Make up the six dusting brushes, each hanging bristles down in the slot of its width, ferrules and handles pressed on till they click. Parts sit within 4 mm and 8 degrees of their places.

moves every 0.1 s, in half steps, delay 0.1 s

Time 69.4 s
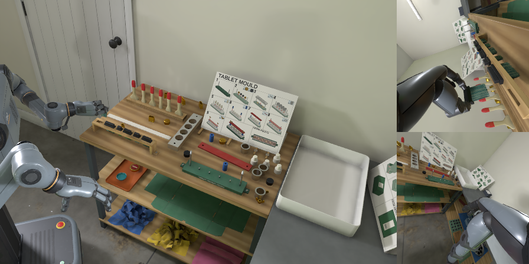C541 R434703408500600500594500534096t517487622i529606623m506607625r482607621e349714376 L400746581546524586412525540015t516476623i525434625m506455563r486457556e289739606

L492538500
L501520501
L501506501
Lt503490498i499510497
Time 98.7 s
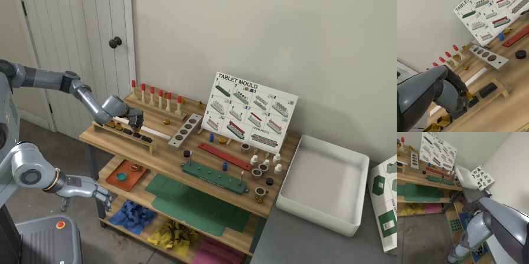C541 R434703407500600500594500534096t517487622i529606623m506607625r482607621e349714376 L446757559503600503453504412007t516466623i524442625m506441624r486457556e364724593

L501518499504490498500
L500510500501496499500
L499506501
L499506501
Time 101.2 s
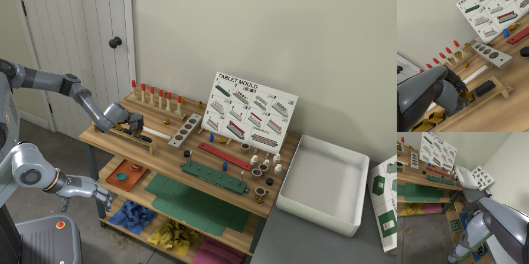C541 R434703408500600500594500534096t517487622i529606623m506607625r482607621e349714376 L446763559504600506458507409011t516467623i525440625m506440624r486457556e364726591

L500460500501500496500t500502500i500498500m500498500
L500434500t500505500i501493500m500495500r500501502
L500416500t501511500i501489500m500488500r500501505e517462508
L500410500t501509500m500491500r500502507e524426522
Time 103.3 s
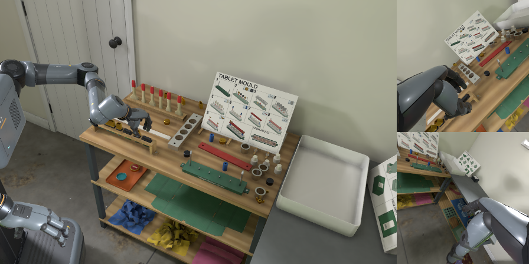C541 R409703379500600500600500509096t517487622i529606623m506607625r482607621e318714370 L458734522507600505437508423034t517479623i526428625m506428624r487460566e393704578

B500500422
B500500424
B500500429
B500500435
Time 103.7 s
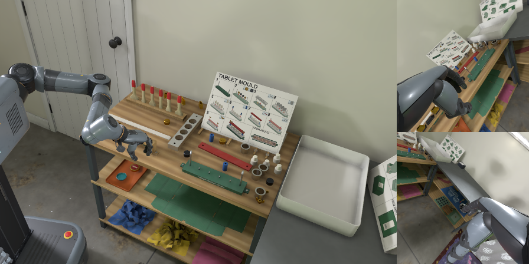C541 R380703359500600500599500486096t517487622i529606623m506607625r482607621e290714372 L461734487508600503421508439034t517479623i526428625m506428624r487460566e411704557

B500500443
B500500453
R503500503 B500500465
L502500504 B500500477
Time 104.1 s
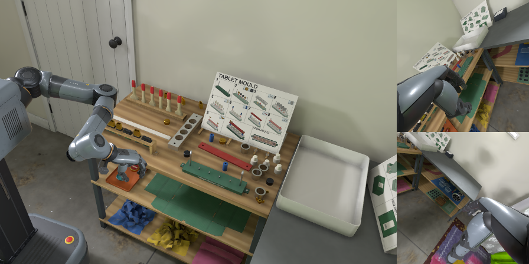C541 R355703349500600500595500469096t517487622i529606623m506607625r482607621e269714377 L457734461509600501412508454034t517479623i526428625m506428624r487460566e420704538

B501500490
R503498503 B504500498
L503502503 B510500501
B519500501
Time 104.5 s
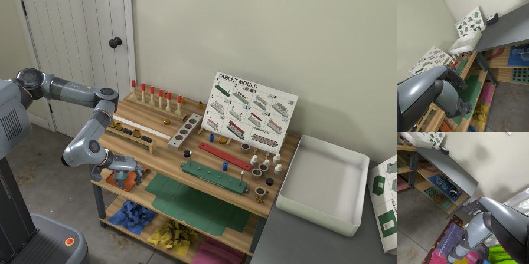C541 R350703348501600500594499465096t517487622i529606623m506607625r482607621e265714379 L456734455509600501410508458034t517479623i526428625m506428624r487460566e423704533

B528500500
B536500499
L504502498 B544500499
B550500499
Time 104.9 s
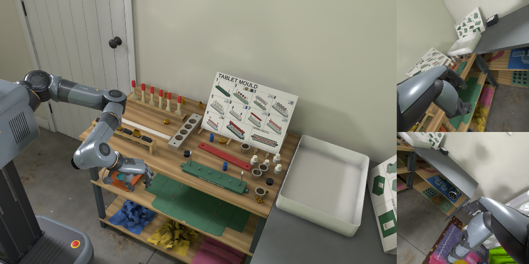C541 R358702345501600500594499465096t517487622i529606623m506607625r482607621e275714375 L465734452509600501410508458034t517479623i526428625m506428624r487460566e433704530

B557500499
B562500499
B565500500
B569500500
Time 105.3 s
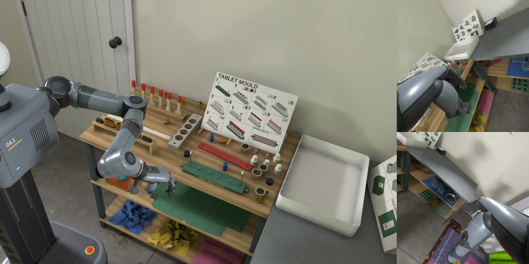C541 R382703335500600500594499465096t517487622i529606623m506607625r482607621e297714367 L489734443509600501410508458034t517479623i526428625m506428624r487460566e455704521

B571500499
B571500499
B571500499
B569500500
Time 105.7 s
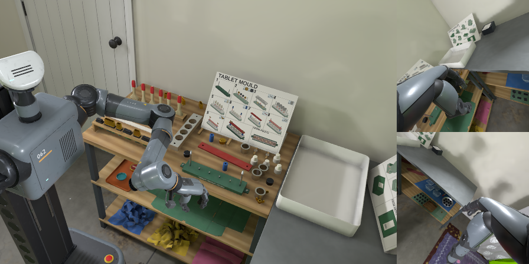C541 R411703324500600500594500465096t517487622i529606623m506607625r482607621e325714356 L517734432509600501410508458034t517479623i526428625m506428624r487460566e483704510

B567500499
B563500500
B559500499
B553500500
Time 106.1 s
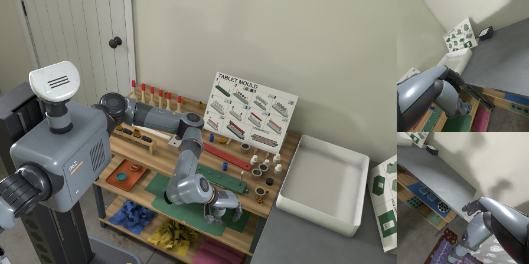C541 R437703314500600500594500465096t517487622i529606623m506607625r482607621e352714346 L544734421509600501410508458034t517479623i526428625m506428624r487460566e510704500

B546500500
B538500500
B530500499
B522500499
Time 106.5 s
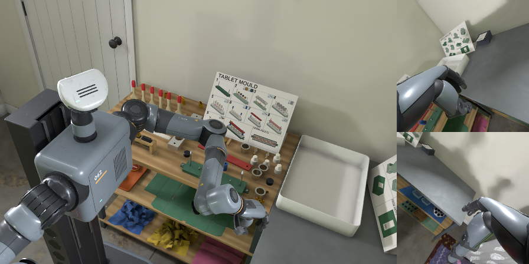C541 R457703307500600500594500465096t517487622i529606623m506607625r482607621e371714338 L564734414508600501410508458034t517479623i526428625m506428624r487460566e529704493

B514500500
hold
B501500506
B500500516
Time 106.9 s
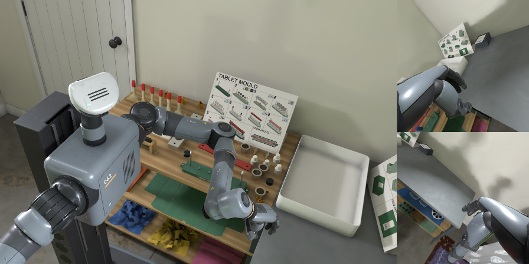C541 R463703304500600500593500464096t517487622i529606623m506607625r482607621e377714336 L570734411508600501410508458034t517479623i526428625m506428624r487460566e535704490

B500500527
R507500501 L503502503 B500500538
L504502504 B500500546
R503500503 B500500554
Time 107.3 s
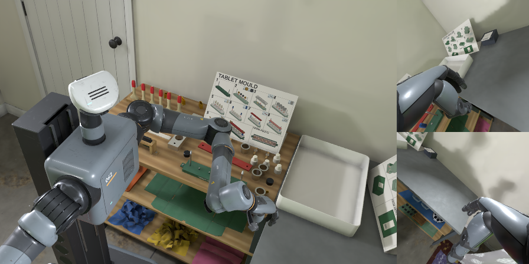C541 R472703307500600500596500471096t517487622i529606623m506607625r482607621e385714333 L571734421509600502413508452034t517479623i526428625m506428624r487460566e532704498

B499500560
L499500501 B499500567
B500500573
L500500503 B500500578
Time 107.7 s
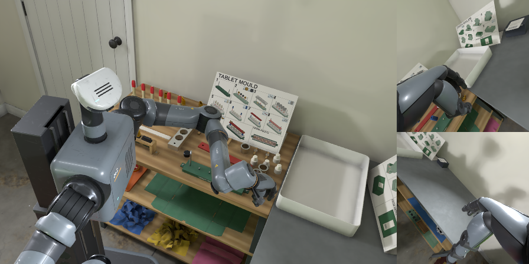C541 R493703316500600500599500485096t517487622i529606623m506607625r482607621e405714328 L574734444508600503421508440034t517479623i526428625m506428624r487460566e522704516

R503500503 B500500581
B500500583
B500500582
B500500582
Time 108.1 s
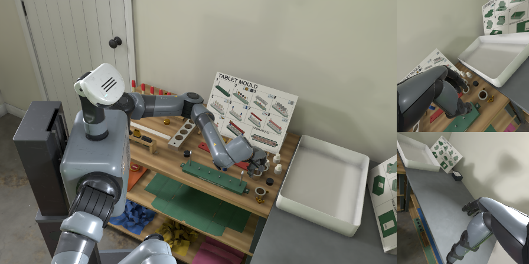C541 R525703339500600500599500512096t517487622i529606623m506607625r482607621e435714327 L570734484507600505439508421034t517479623i526428625m506428624r487460566e504704538

B500500579
B500500577
B500500571
B500500565
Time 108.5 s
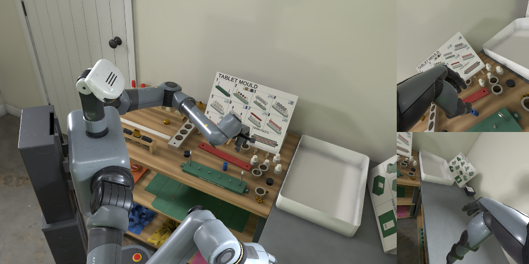C541 R546703363500600500595500532096t517487622i529606623m506607625r482607621e463714333 L560734513506600506457508410034t517479623i526428625m506428624r487460566e481704554

R499498499 B500500557
B500500550
L500500497 B500500541
R499500499 B500500532
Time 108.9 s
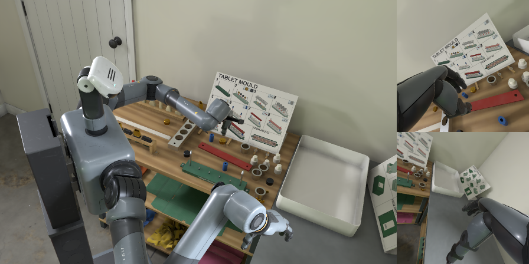C541 R560703387500600500587500549096t517487622i529606623m506607625r482607621e483714342 L546734538505600507474508404034t517479623i526428625m506428624r487460566e462704563

L501500499 B500500521
R498500496 L501498499 B500500511
L501498496
hold
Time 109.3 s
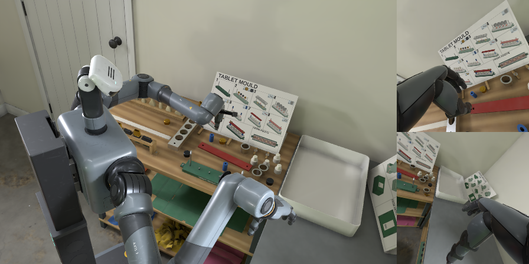C541 R565703399500600500582500557096t517487622i529606623m506607625r482607621e490714347 L538734548504600507483508402034t517479623i526428625m506428624r487460566e454704565

hold
R500500500
hold
hold
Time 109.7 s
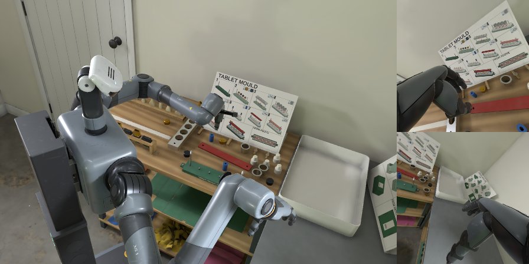C541 R565703399500600500582500557096t517487622i529606623m506607625r482607621e490714347 L538734548504600508483508402034t517479623i526428625m506428624r487460566e454704565

hold
L490502523500506500500e478486518
L478506551499512501500e452484535
L464508581499520501500e421488547
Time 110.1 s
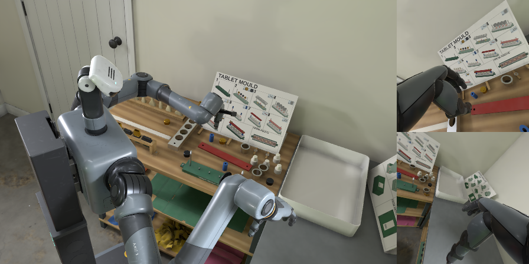C541 R565703398500600500583500556096t517487622i529606623m506607625r482607621e490714347 L537734551504600508480508402034t517479623i526428625m506428624r487460566e453703566

L455510602497526500500e400492550
L451510615496528502500e389488545
L449512618497528503500e387484535
L450512617499528501500e393478524
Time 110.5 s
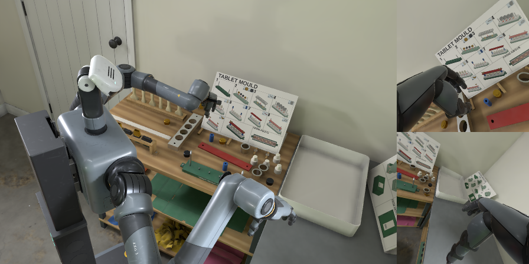C541 R565703399500600500582500557096t517487622i529606623m506607625r482607621e490714347 L528737573504600505462506408034t517479623i526428625m506428624r487460566e433700576

L448512616499528501500
L449512618499528501500
L447512620499530501500
L449512618499530501500
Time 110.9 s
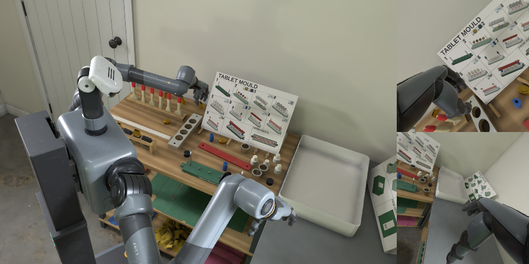C541 R565703399500600500582500557096t517487622i529606623m506607625r482607621e491714347 L518739598503600504443505418034t517479623i526428625m506428624r487460566e412696580

L449512618497528503500
L449512618497528503500e467480497
L449512618499528501500
L449514618499528501500
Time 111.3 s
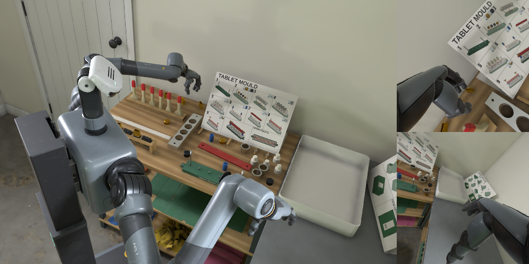C541 R565703399500600500582500557096t517487622i529606623m506607625r482607621e490714347 L507742624502600501426502433034t517479623i526428625m506428624r487460566e402692580

L450522614499528501500
L458548600499526501500
L464576584500522500500
L477600552501514501500
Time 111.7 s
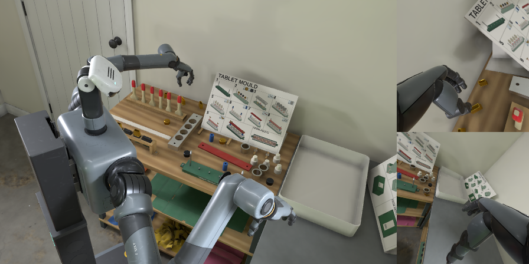C541 R565703399501600500582500557096t517487622i529606623m506607625r482607621e490714347 L498749647501600499414501448034t517479623i526428625m506428624r487460566e405694580

L488608525501506501500
L497592506
L500564500
L500532500
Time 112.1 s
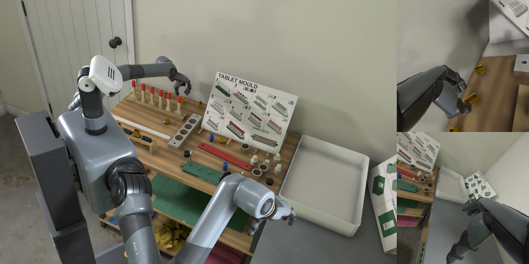C541 R565703399500600500582500557096t517487622i529606623m506607625r482607621e490714347 L496770652501600499412501452034t517479623i526428625m506428624r487460566e412704579

L500510500
hold
hold
L503518500500506500500t500496500i499507499m500504500
L504534501500512500500
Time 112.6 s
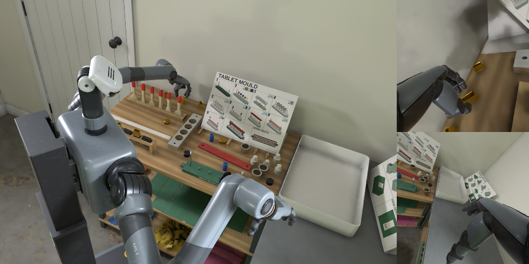C541 R565703399500600500582500557096t517487622i529606623m506607625r482607621e490714347 L496772652501600500412501452034t517479623i526428625m506428624r487460566e413706579

L504534501t500496500i499507499m500504500e525512496
L501522501t500497500i500505500m500504500
L500510500t500497500m500504500
Lt500497500i500504500m500504500
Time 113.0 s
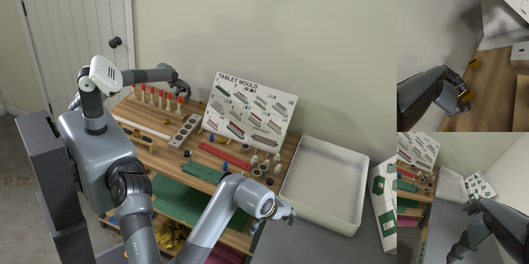C541 R565703399500600500582500557096t517487622i529606623m506607625r482607621e490714347 L497778653501600500410501457024t517475623i525436624m506432624r487460566e418709578

Lt500497500i500505500m500504500
Lt500496500m500504500
Li500505500m500505500
L500496500t500496500i500505500m500505500
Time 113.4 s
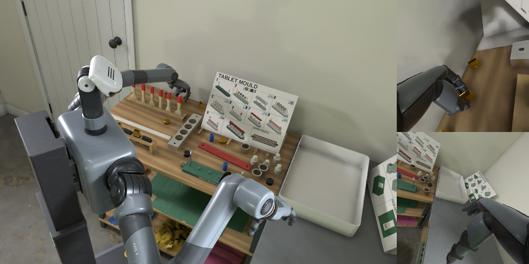C541 R565703399500600500582500557096t517487622i529606623m506607625r482607621e490714347 L497779652501600500410501457015t517471623i525441625m506438624r487460566e418709578

L500476500t500501500i500500499m500505500
L500450500i500499499m500505500
L500418500t501491498i500505498m500503498
L499394499500502500500t502475492i499513496m500507495r500499498
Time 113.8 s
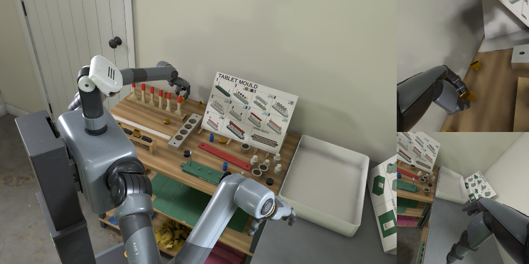C541 R565703399500600500582500557096t517487622i529606623m506607625r482607621e490714347 L497774653501600500410501456012t517472624i524442624m506443625r487460566e416707579

L497378492500508500500t504464485i498519493m500513492r500500497
L492382479500516500500t505463482i498520491m500515491e468446506
L484406455499532499500i498521491m500516492r500500497e453452501
L476436435497548500500t506464483r500500497
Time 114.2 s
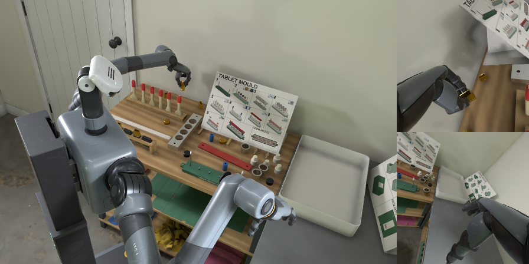C541 R565703399500600500582500557096t517487622i529606623m506607625r482607621e490714347 L496753651501600501408501460008t516468623i524444625m506443624r487460564e409697580

L473466423497556500500i498522490m500517491r500500497
L472484421497560500500t506465483r500500497
L471496419497560500500
L471496419496560499500r500499498
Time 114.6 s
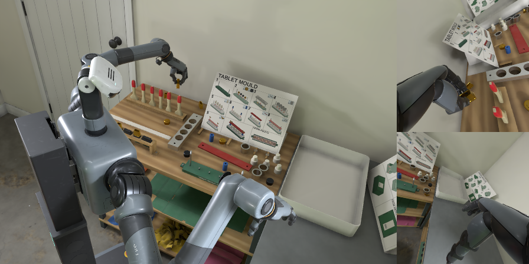C541 R565703399500600500582500557096t517487622i529606623m506607625r482607621e491715347 L490741635501600500400501499007t516467623i524444625m506443624r487460560e398691579

L469496418496560499500
L469496418497560500500
L471496419497560500500r500499499e481488494
L471496419497560500500e486486495
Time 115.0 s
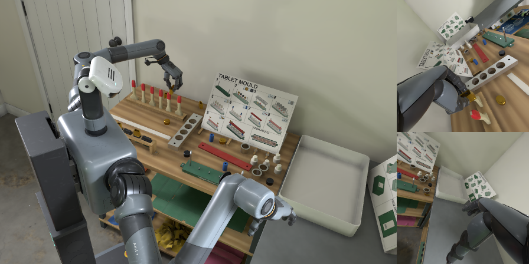C541 R565703399500600500582500557096t517487622i529606623m506607625r482607621e491715347 L483740618501600500409501542007t516467623i524444625m506443624r487459558e392689578

L471496419497560500500
L471498419497560500500m500516491r500499499
L471494419497560500500
L471496419497560500500
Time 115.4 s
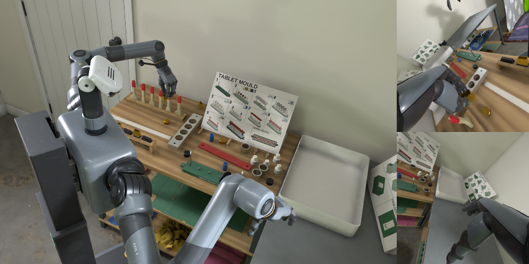C541 R565703399500600500582500557096t517487622i529606623m506607625r482607621e490714347 L476739601501600499436501577007t516467623i524444625m506443624r487458557e388687577

L472496418497560500500
L472496418497560500500
L472496418497560500500
L471496419497558500500
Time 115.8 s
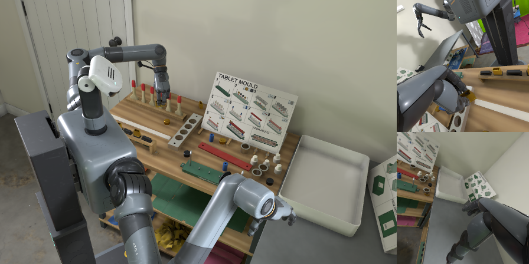C541 R565703399500600500582500557096t517487622i529606623m506607625r482607621e490714347 L470738584500600499474501597007t516467623i524444625m506443624r486457557e386685576

L471496419497558500500
L472498418497560500500e504496501
L472510418497560500500
L472526421499556501500
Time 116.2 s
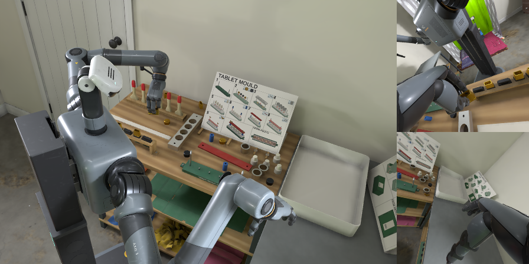C541 R565703399500600500582500557096t517487622i529606623m506607625r482607621e490714347 L464737569500600498512502599007t516467623i524444625m506443624r486457557e386684576

L477560439499544501500
L487586461497530500500
L493582480497514500500i498523489
L497562494
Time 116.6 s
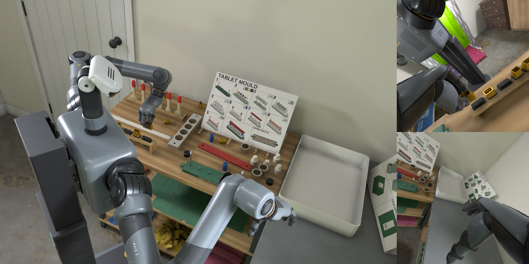C541 R565703399500600500582500557096t517487622i529606623m506607625r482607621e490714347 L458748553499600498549502587007t516467623i524444625m506443624r486457557e388690577

L499532499500500500500
hold
hold
hold
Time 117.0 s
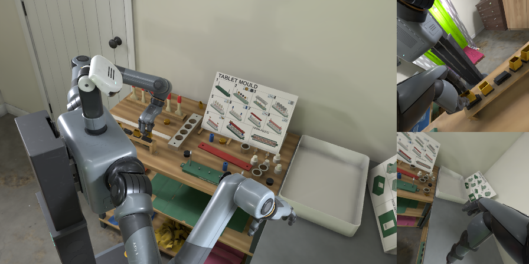C541 R565703399500600500582500557096t517487622i529606623m506607625r482607621e490714347 L458757553498600497550503586007t516467623i524444625m506443624r486457557e389694577

L499508501499490504500
L497516500498482509500
L497516500
L500510500
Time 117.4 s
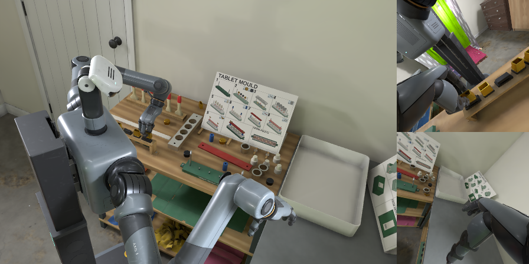C541 R565703399500600500582500557096t517487622i529606623m506607625r482607621e490714347 L457758553495600496545505589007t516467623i524444625m506443624r486457557e389694577

L500506500
L500506500
L500506500
L500506500t507465484m500516492
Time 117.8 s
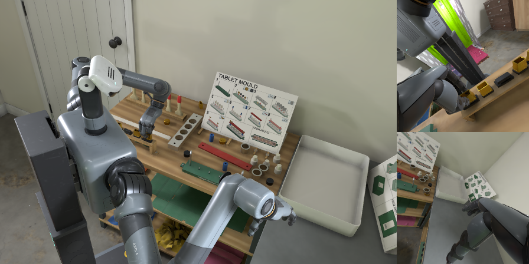C541 R565703399500600500582500557096t517487622i529606623m506607625r482607621e490714347 L457760553495600496543506590007t516467623i524444625m506443624r486457557e389695577

hold
hold
hold
L500506500
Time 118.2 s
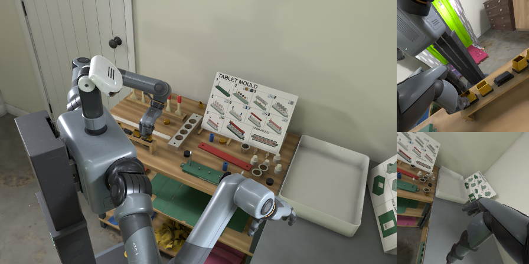C541 R565703399500600500582500557096t517487622i529606623m506607625r482607621e490714347 L457761553495600496543506590007t517468623i524444625m506444624r486457557e389696577

L500514500
L500518500
L499522499i498524488m500515492
L499528499
